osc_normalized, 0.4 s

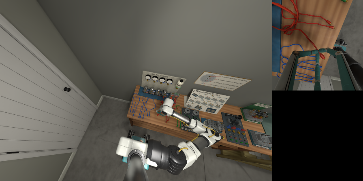R 411 -175 135, -1 4 -100, -97 25 2, 1, tips 0 -5 199, 9 5 200, -5 2 200. Base. Camera 40 8 1184, 49 13 -86, 25 -97 0

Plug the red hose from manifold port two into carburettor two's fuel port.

[0.174, 0.054, 0.003, 0.068, -0.034, -0.750, 0.55, 0.000, 0.000, 0.000, 0.000, 0.000, 0.000, 0.000, 0.000, 0.000, 0.000, 0.000, 0.000]
